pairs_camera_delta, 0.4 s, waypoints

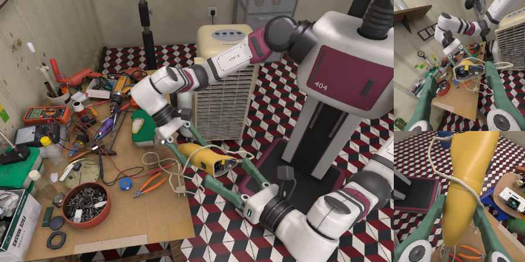R -6 63 716, 59 77 24, -69 63 -35, 55. L 73 95 583, -60 -48 64, 80 -26 55, 100. Camera 813, 0 -66 -75

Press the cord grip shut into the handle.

R: position x=+0 y=-1 z=-1 grip=-9 | L: position x=+5 y=-5 z=+14 rotation rx=-7.4 ry=+5.1 rz=-2.3
